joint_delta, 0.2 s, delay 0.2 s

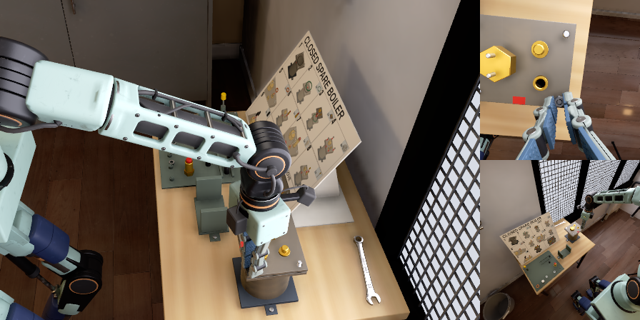R joints 50 49 49 87 -40 63 -18, 558 -185 940, 0 -1 -100, 44 -90 1, 12. Torso joints 360. Base. Camera 458 -718 1735, 8 71 -70, 100 -7 5

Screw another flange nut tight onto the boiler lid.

R434456387499603467942488 B500500500
